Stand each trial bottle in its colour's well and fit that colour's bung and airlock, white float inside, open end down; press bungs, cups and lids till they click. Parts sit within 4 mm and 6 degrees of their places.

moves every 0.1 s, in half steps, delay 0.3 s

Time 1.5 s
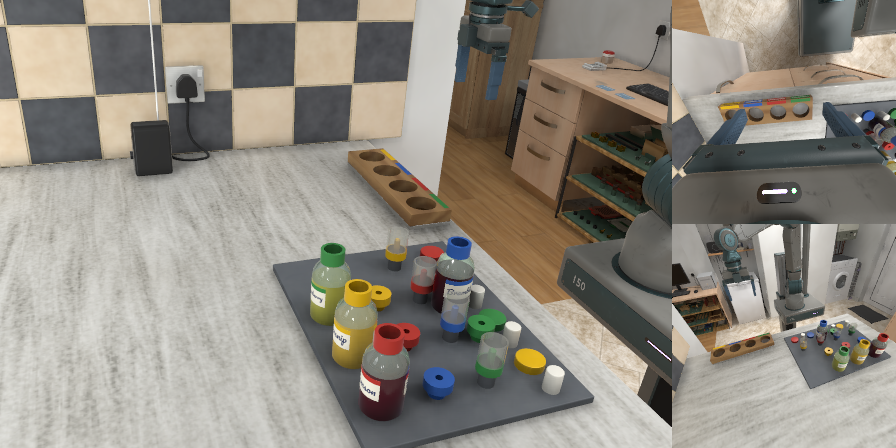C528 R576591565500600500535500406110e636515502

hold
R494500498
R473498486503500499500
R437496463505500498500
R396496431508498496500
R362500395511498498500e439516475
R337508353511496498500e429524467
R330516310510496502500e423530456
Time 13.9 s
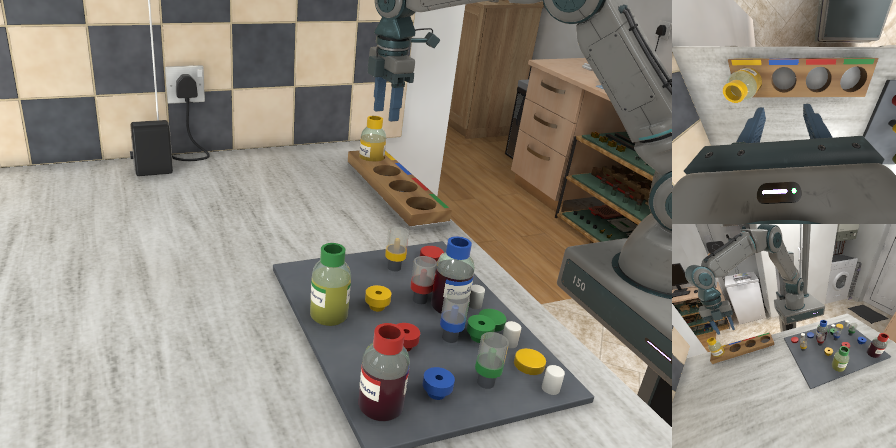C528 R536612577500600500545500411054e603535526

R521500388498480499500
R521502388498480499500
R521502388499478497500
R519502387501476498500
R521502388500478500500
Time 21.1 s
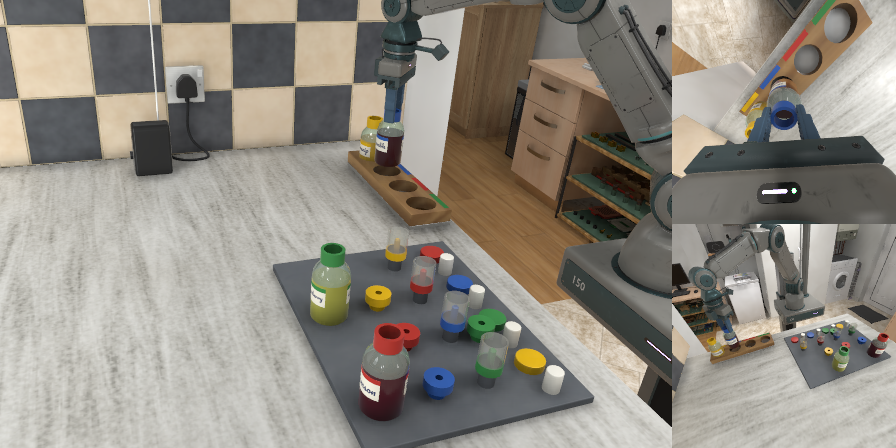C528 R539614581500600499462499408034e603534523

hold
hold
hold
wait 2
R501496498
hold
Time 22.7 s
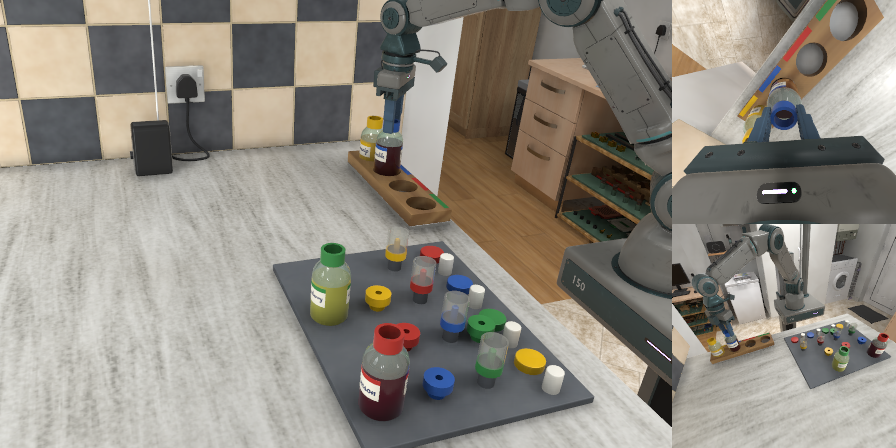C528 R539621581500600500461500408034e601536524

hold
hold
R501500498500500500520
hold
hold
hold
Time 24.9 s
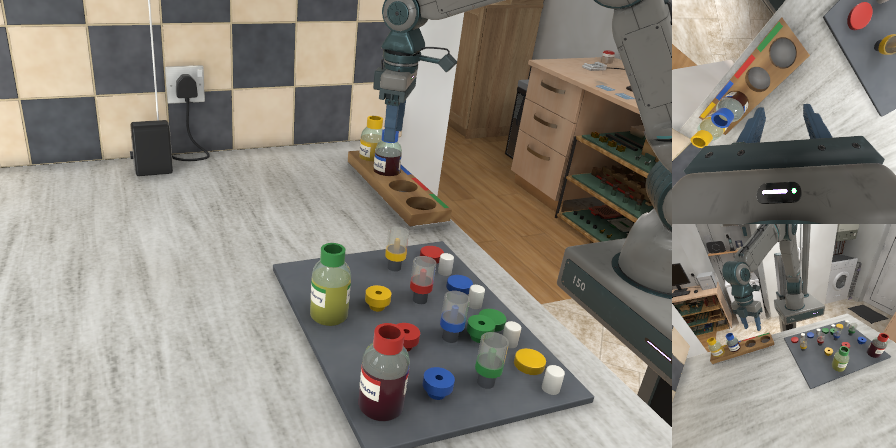C528 R537611546500600500473500404054e611525508

R492502384500484500500
R492502386498482499500
R490502385498482499500
R492502386500482500500
R492502386500484500500
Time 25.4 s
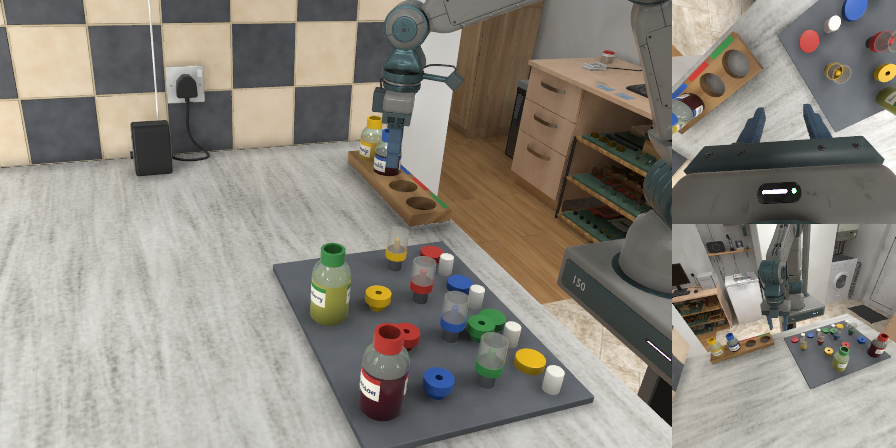C528 R535612516500600501486500401054e615522499

R492502384500484500500
R492502386500482500500
R492502386500482500500
R492502386498482499500
R492502386498484499500
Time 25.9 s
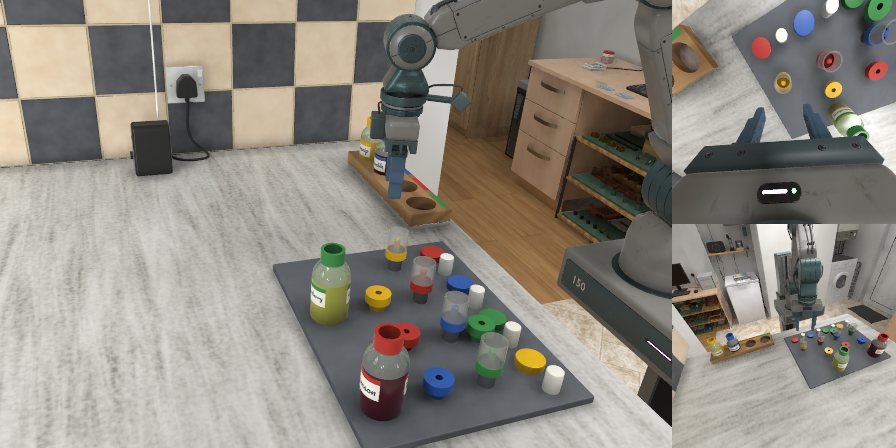C528 R533612487500600501501501400054e616522491

R492502386500484500500
R492502384499484502500
R490502385499484502500
R492500386498486499500
R492502386498486499500
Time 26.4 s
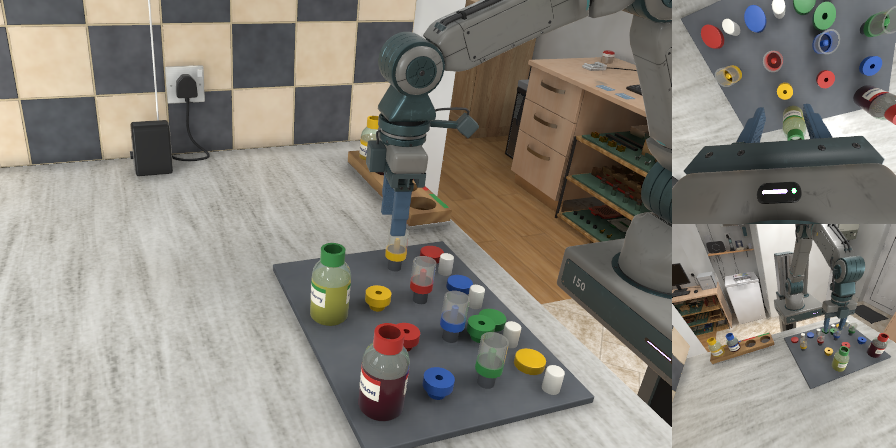C528 R531613458500600501516501401054e612525482

R492502384500486500500
R492504386500488500500
R492504390500490500500
R492508403499492502500
R494512419499494502500
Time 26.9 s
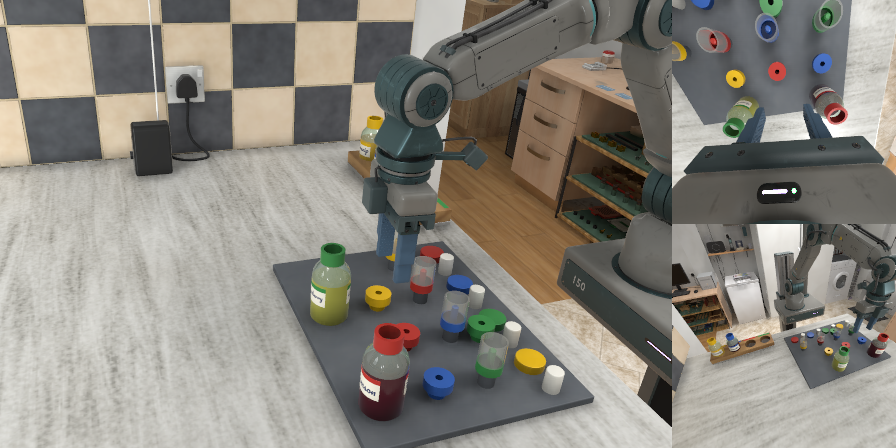C528 R529613428500600501529500404054e605532470

R497516445
R497516467498498499500
R499514487
R500510496
hold
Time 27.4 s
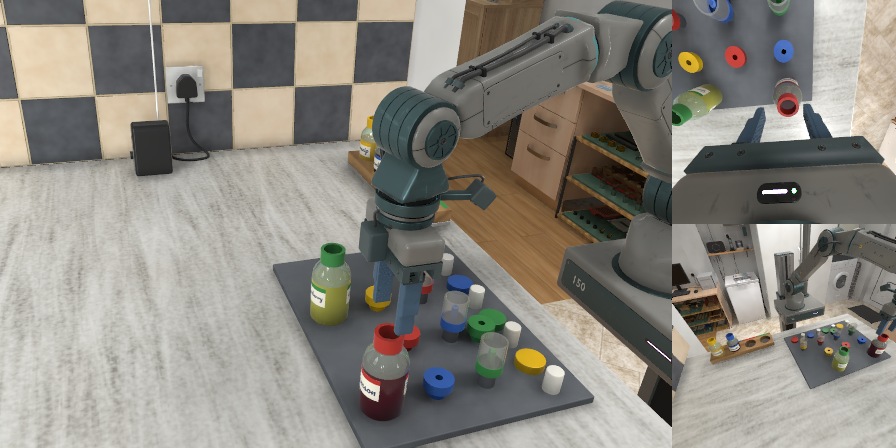C528 R527616408500600501534501406054e599543458

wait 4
R499500502
hold
hold
hold
R500518500
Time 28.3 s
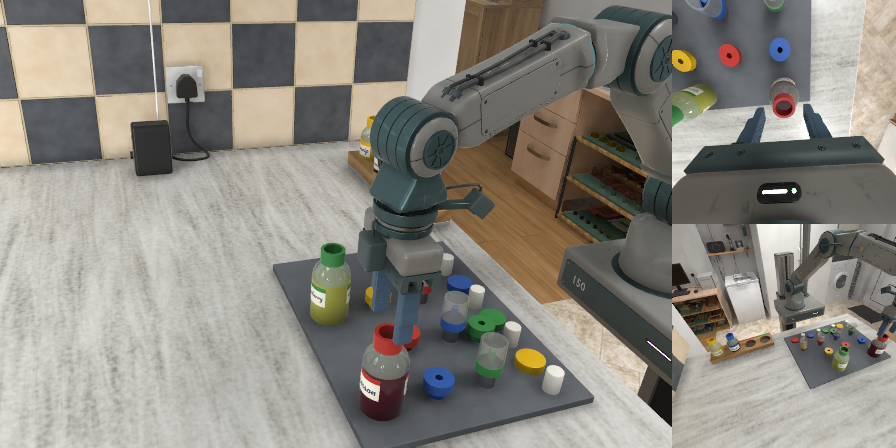C528 R527618407500600500534500406054e598544457

R499534502
R499538502
R497528501
R500516500
hold
hold
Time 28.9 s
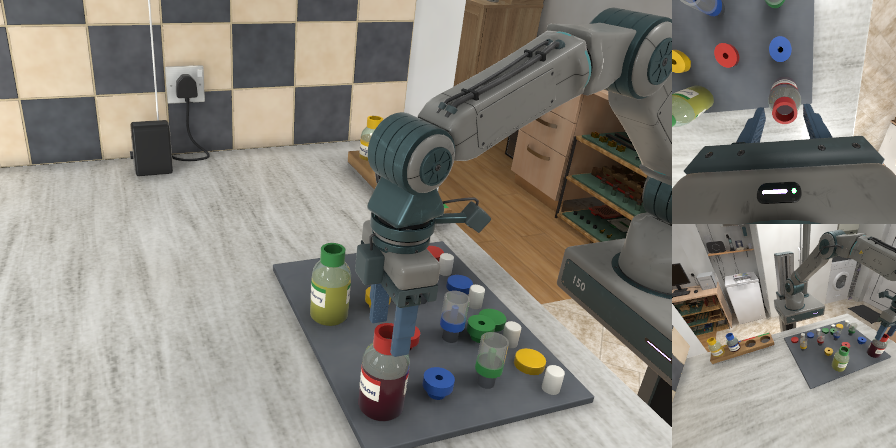C528 R527623407500600500534500406054e597545457

hold
R500498500500500500460
R500500500500500500460
R500500500500500500460
hold
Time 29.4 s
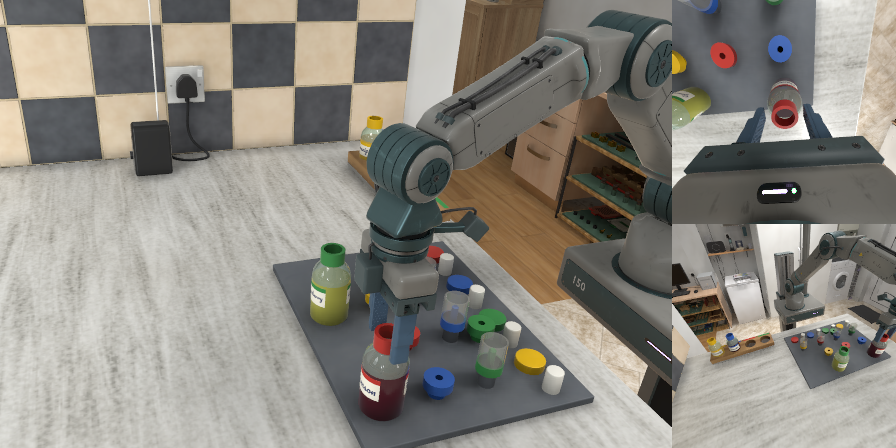C528 R527625407500600500534500406053e597545456

R499492502
R500476506
R502456524
R508442552
R512442581
R514450599
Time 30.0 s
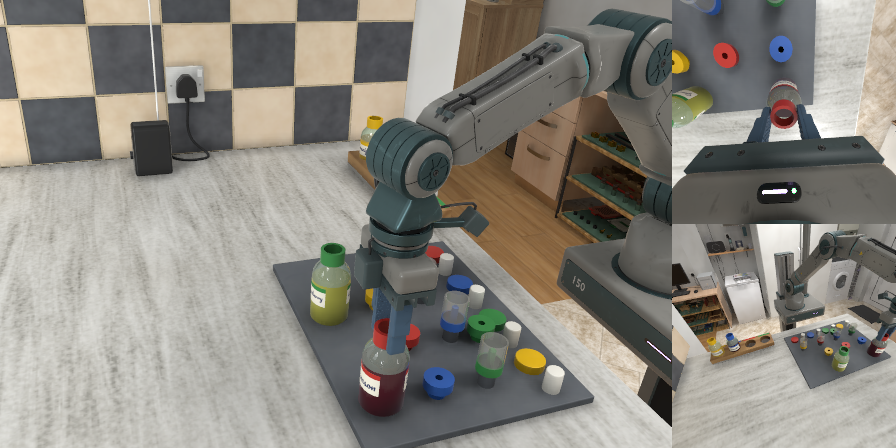C528 R527623407500600500534500406035e597545457

R513460607
R514466610
R514468610
R514470610
R514472610502498501500
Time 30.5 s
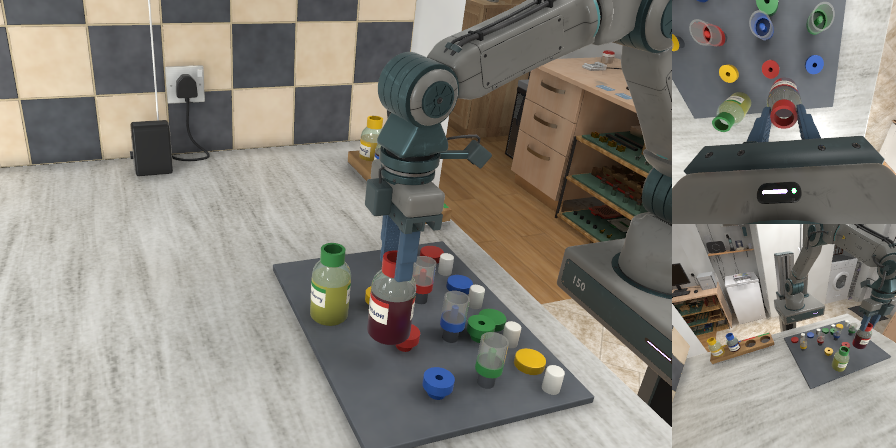C528 R530611430500600500534500406035e605533469

R515476613
R515480613
R515482613
R514484612
R514486612
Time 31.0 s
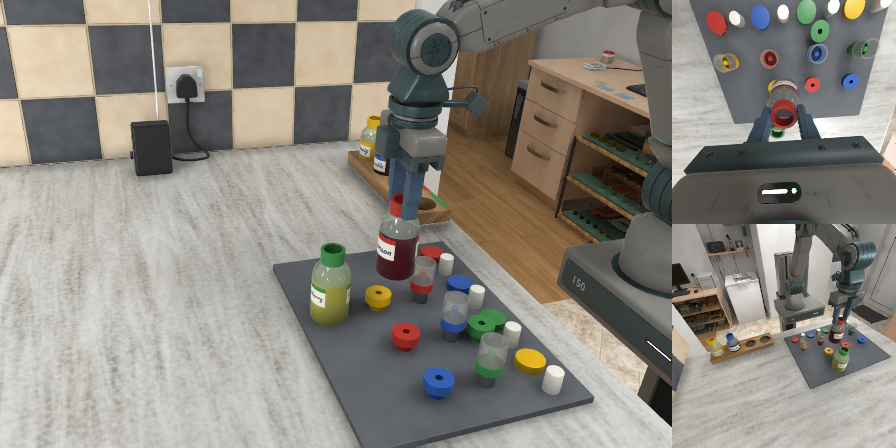C528 R533604458500600500535500406035e614524482

R515490614
R515494614
R515496614
R515500613
R515504613501500498500
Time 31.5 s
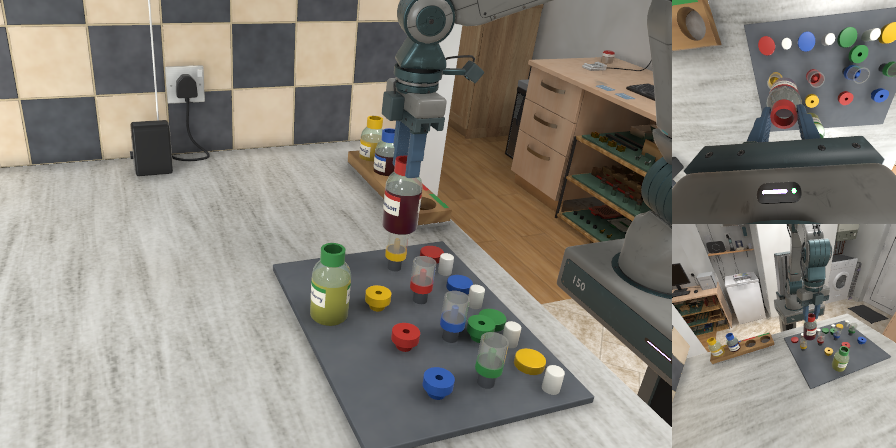C528 R537601487500600500535500406035e622520492

R515506613
R515508613
R514510612
R515514613
R514518612
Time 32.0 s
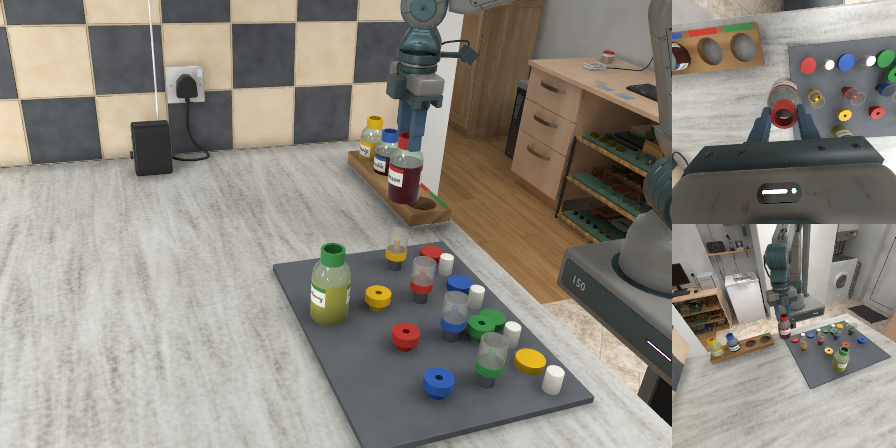C528 R540602516500600500535500406035e624519499

R514520612500498500500
R514522610
R513524601
R513526586
R508524563
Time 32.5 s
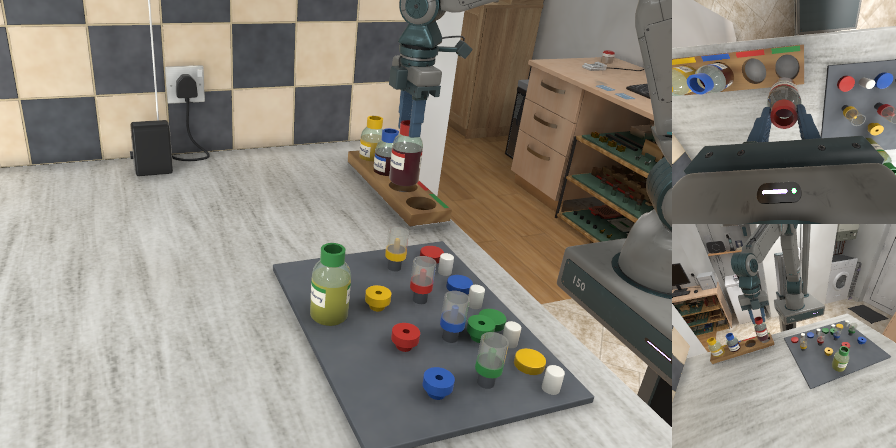C528 R544607545500600500536500407035e620521506

R506524536
R503518516
R500512504
R500506500
hold
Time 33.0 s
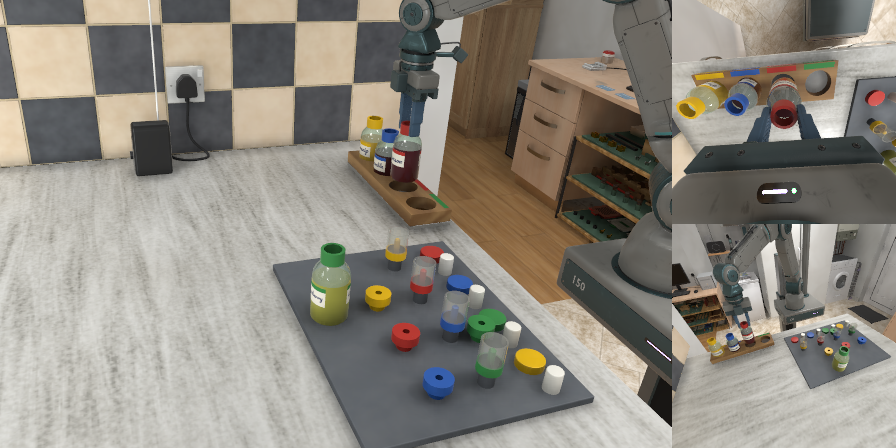C528 R546614562500600500536500407035e614525514

hold
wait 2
R502512501
R502528501
R502538501
R500536500
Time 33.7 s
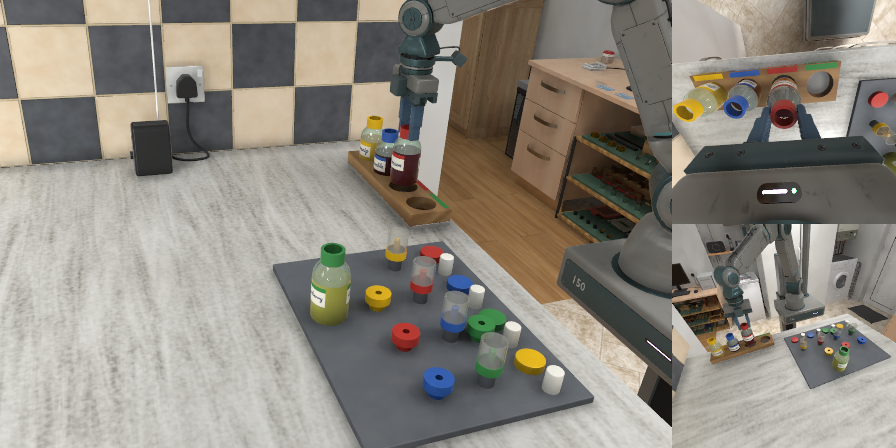C528 R546616562500600500536500407035e614525515

R501528498
R501516498
hold
R500500500
hold
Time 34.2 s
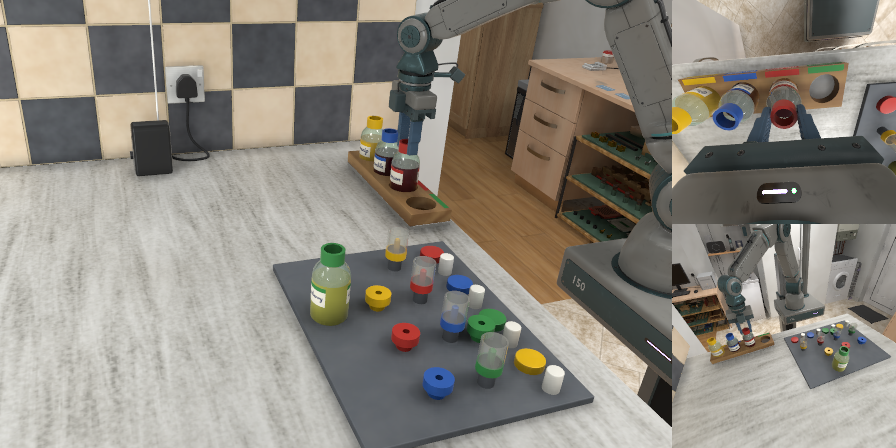C528 R546624562500600500536500407035e611527516

hold
R500498500500500500519
hold
hold
hold
hold
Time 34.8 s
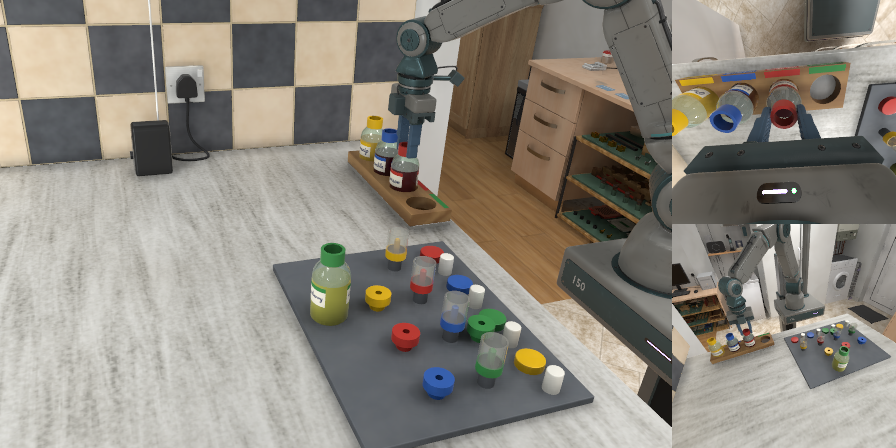C528 R546625562500600500536500407037e611527516

hold
R500484500
R501466498
R498448493
R494442481
R484454451
R474470422
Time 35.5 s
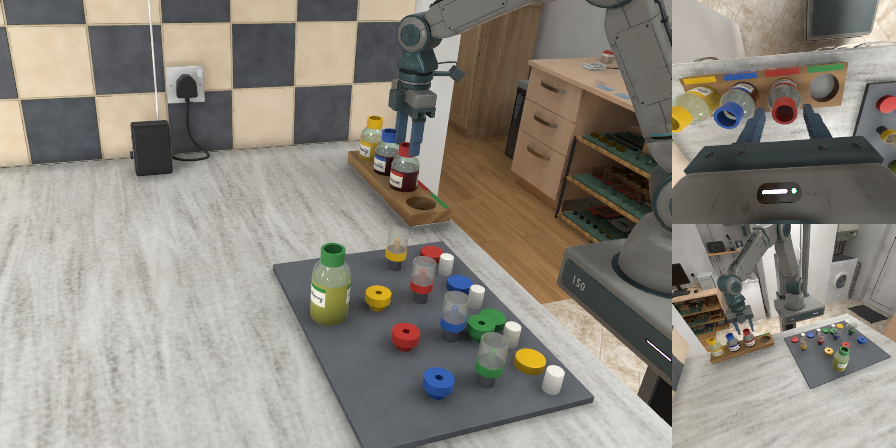C528 R546622562500600500536500407054e612526515

R466486402
R465494395
R463498392500502500500
R463500392
R463502392
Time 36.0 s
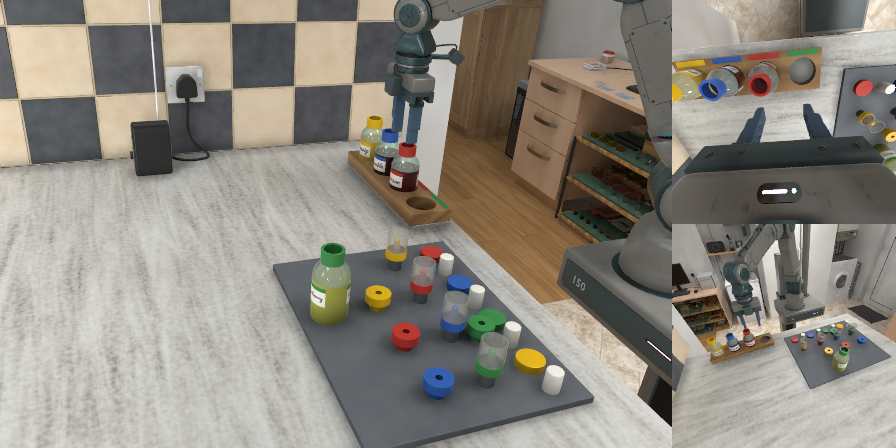C528 R541612548500600500536500407054e615523509

R463504394
R463502392
R463502392
R463502392
R463504394
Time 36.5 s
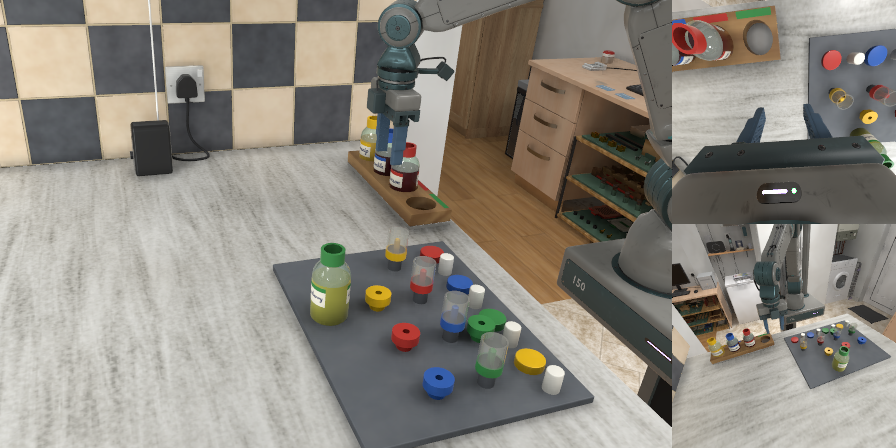C528 R532612520500600500535500406054e613523501

R463504392
R463504392
R463502392
R463502394499502502500
R465504395
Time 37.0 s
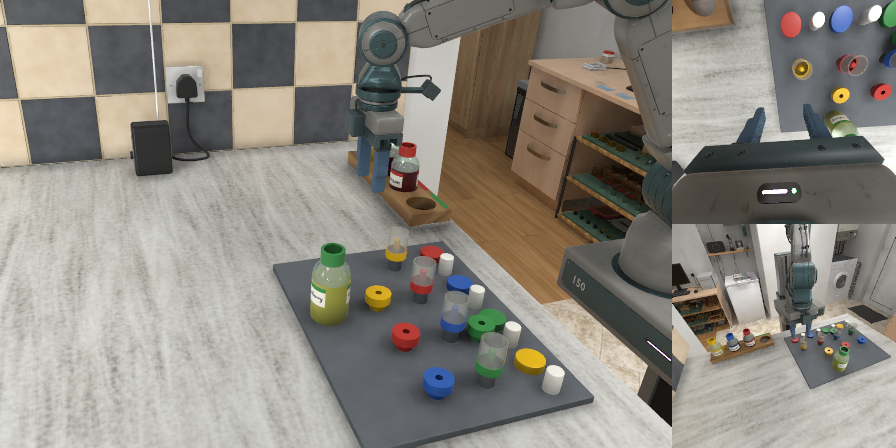C528 R523613493500600500535500406054e607527492

R464506397
R468508409
R474512426
R485514449
R490516471
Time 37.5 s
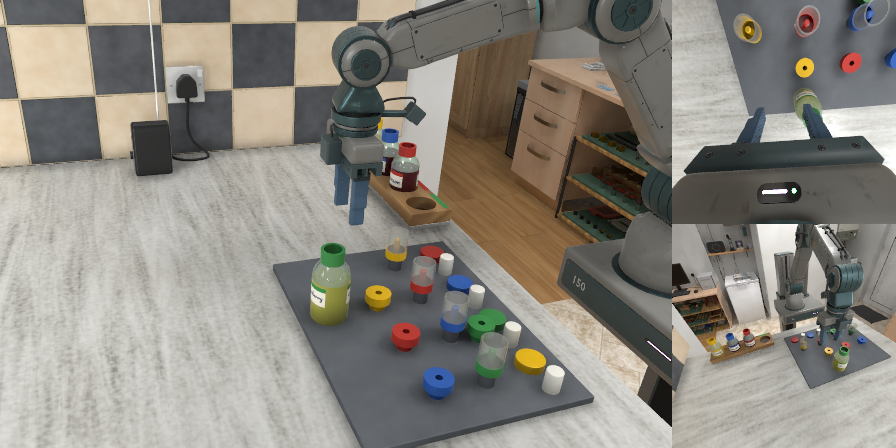C528 R514614466500600500534500406054e598534481

R494514487
R499510497
hold
hold
hold
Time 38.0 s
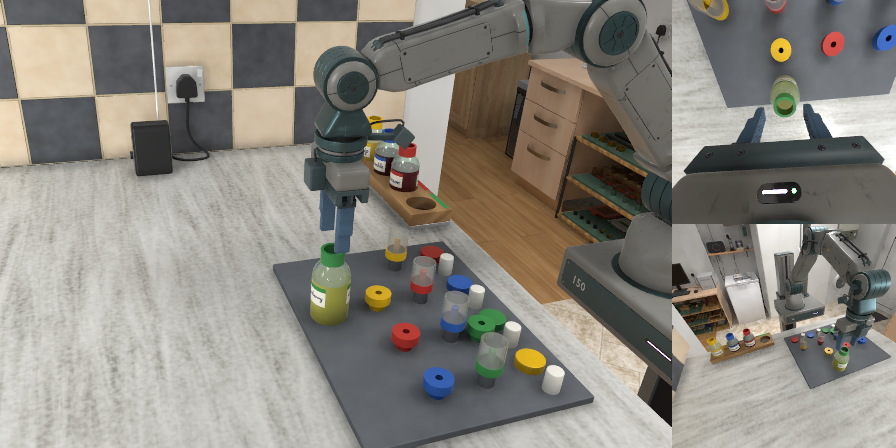C528 R510617454500600500534500406054e593540476

R500518500
R498536499
R498540499
R500528500
R502514501
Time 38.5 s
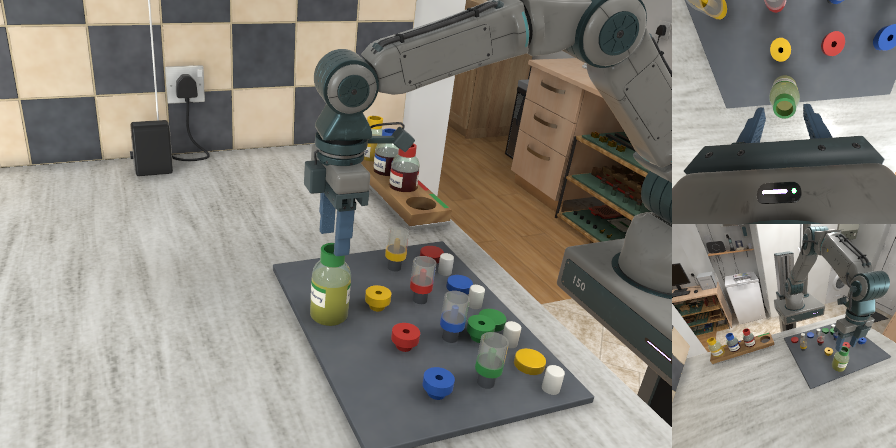C528 R510619454500600500534500406054e593540476

hold
hold
hold
R500498500500500500460
R500498500500500500460
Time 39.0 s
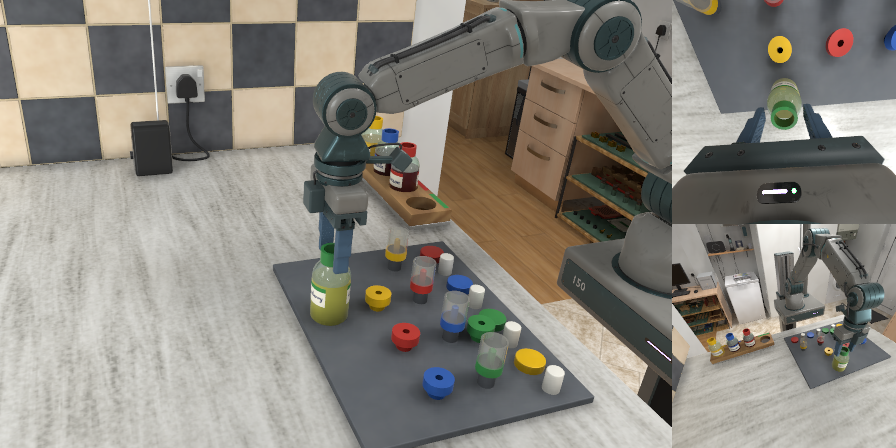C528 R510625454500600500534500406054e592541475

R500500500500500500460
R500500500500500500490
R499498502500500500490
R501482503500500500490
R505464510
R517442534
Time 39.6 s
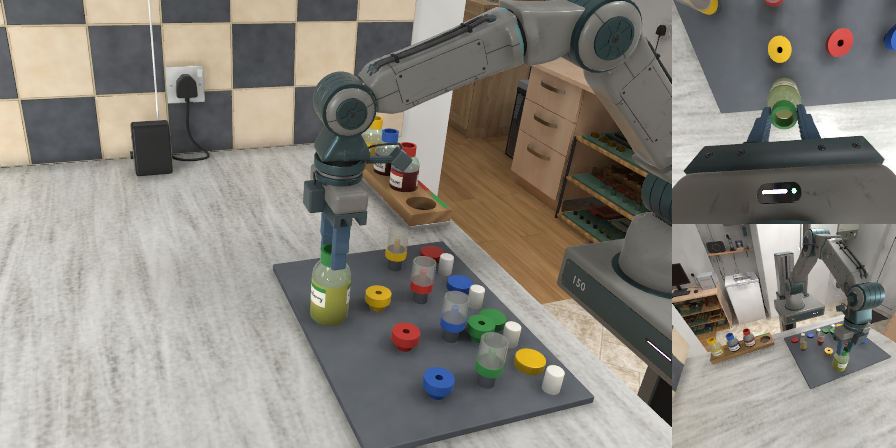C528 R510625453500600500534500406035e592541475

R529430560
R540430581
R545438590
R548448595
R549454597
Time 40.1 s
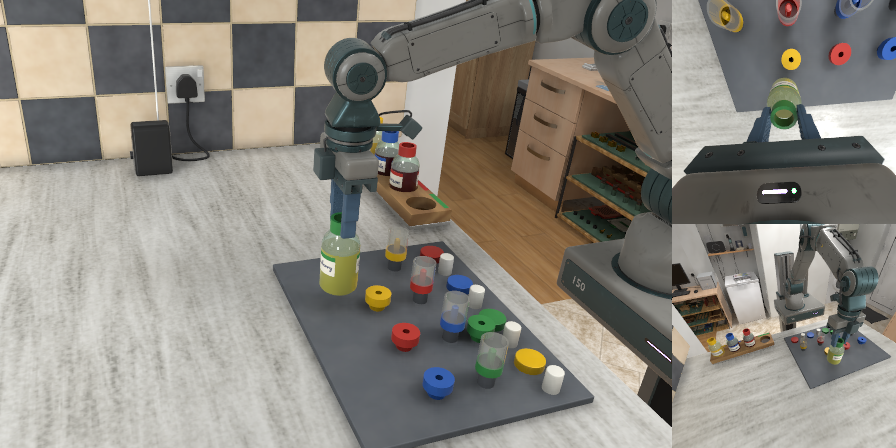C528 R514614462500600500534500406035e597536479

R552462601501498498500
R551470603
R552478605
R552486605500500500500
R552496605
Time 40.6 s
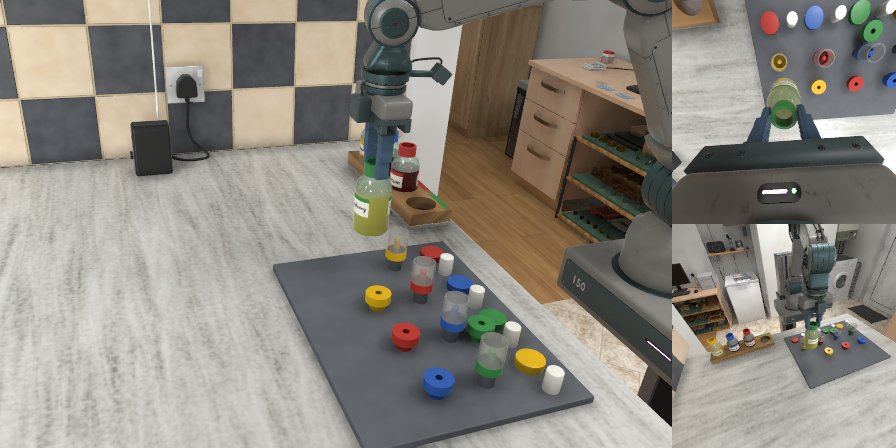C528 R526602487500600500535500406035e611525490

R552504605
R552514605
R551520604
R552530601
R549534597500498500500
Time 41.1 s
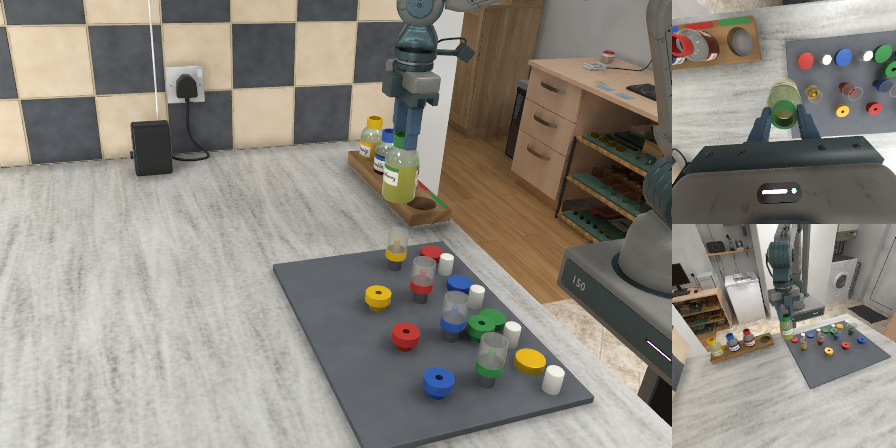C528 R539601514500600500535500406035e622519498

R543538585
R535536571
R524532545
R514526526
R505518510
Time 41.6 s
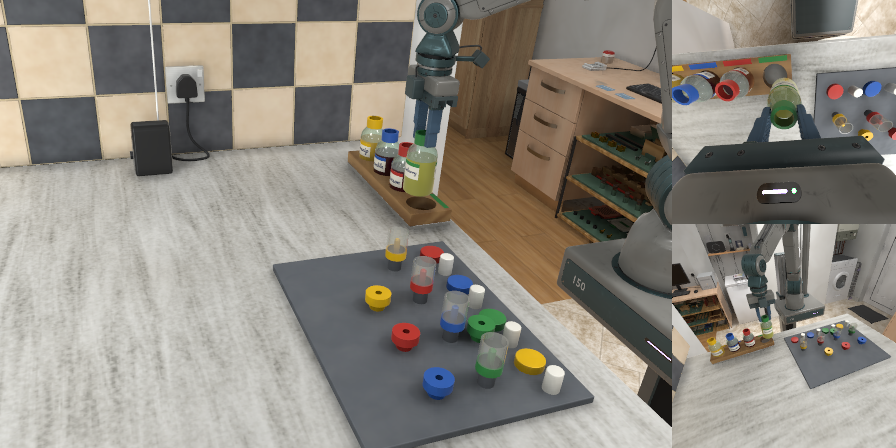C528 R551610538499600500536500407035e626518503

R501510503
hold
hold
R500498500
hold
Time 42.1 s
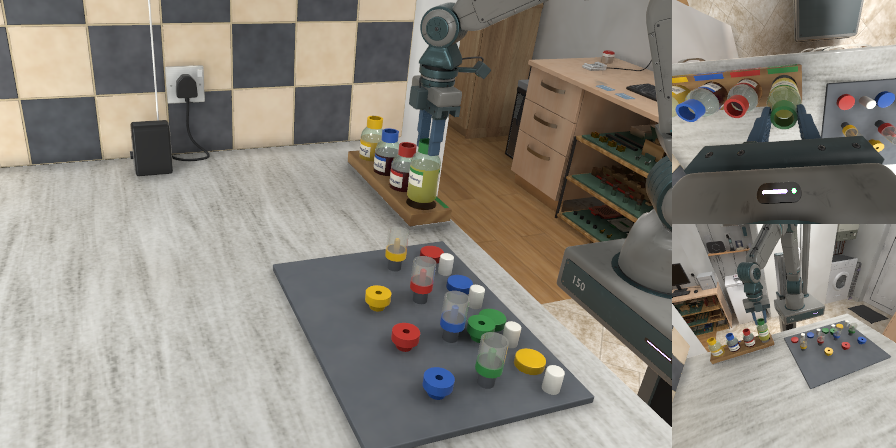C528 R554615543500600500536500407035e625519506

R500502500
R502514501
R502528501
R502536501
R500536500
R501526498
R500516500
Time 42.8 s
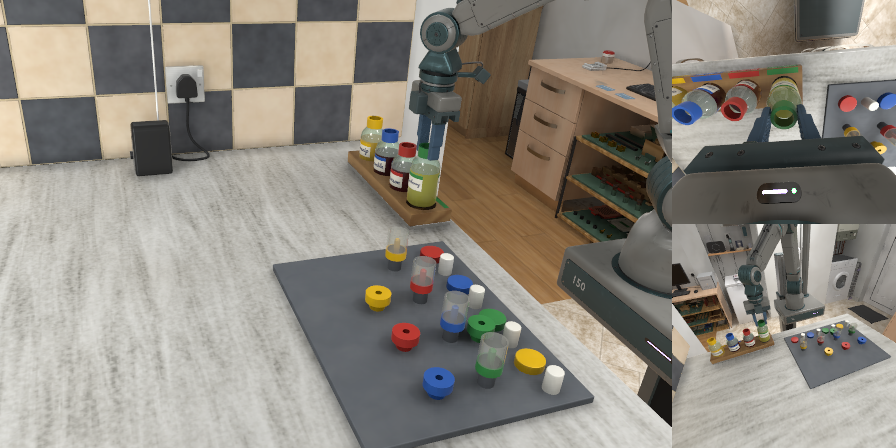C528 R554619543500600500536500407035e623519506

hold
hold
R501498498
hold
R500500500500500500519
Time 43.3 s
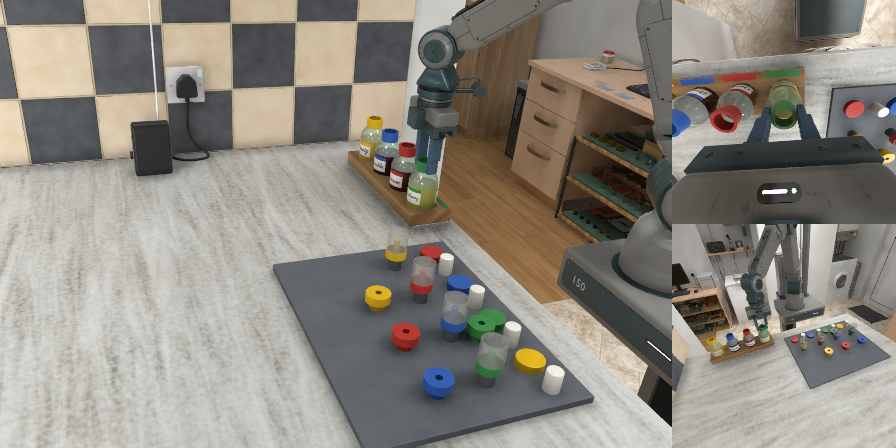C528 R554625543500600500536500407035e620521507

hold
hold
hold
hold
hold
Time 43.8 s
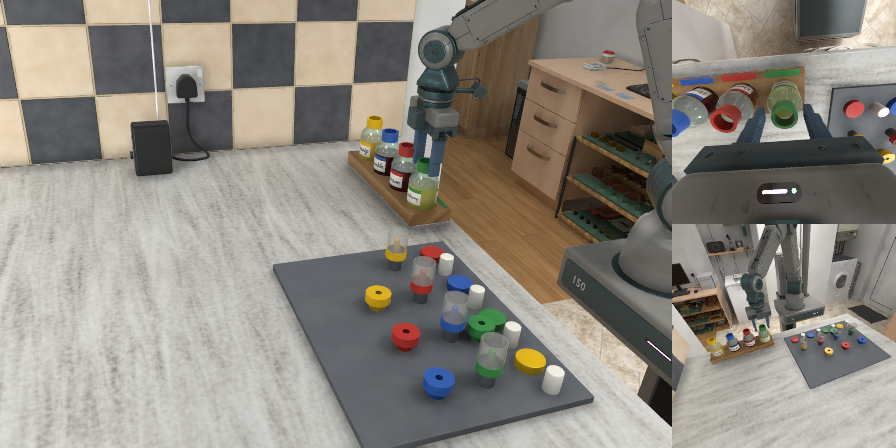C528 R554625543500600500536500407054e620521507

R501482498
R501464498
R498446493
R494442481
R484458451
R476480421
R469502401
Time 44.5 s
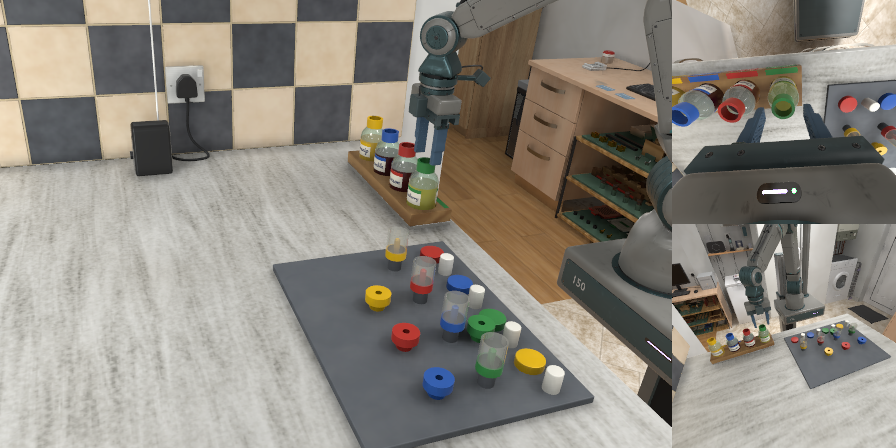C528 R554617542499600500536500407054e623519506

R465512393
R466520391
R466520391500502500503
R465524393
R465526393
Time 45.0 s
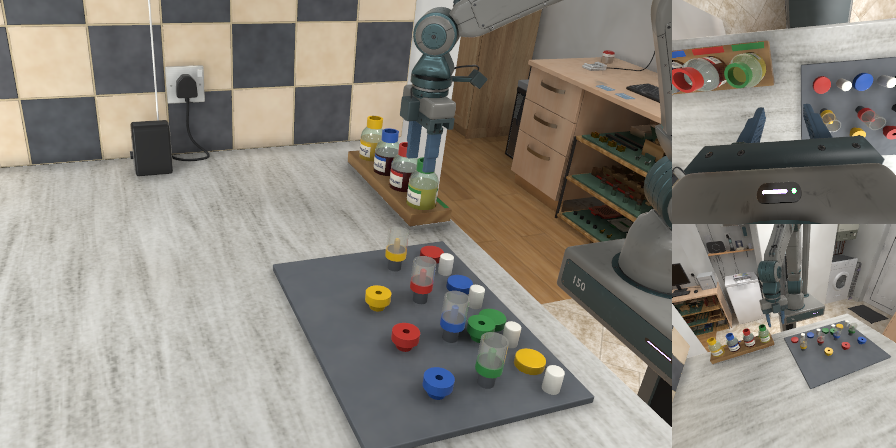C528 R547615520500600500536500407054e625518500

R467530394
R467532394
R468534396
R468538398
R468540398
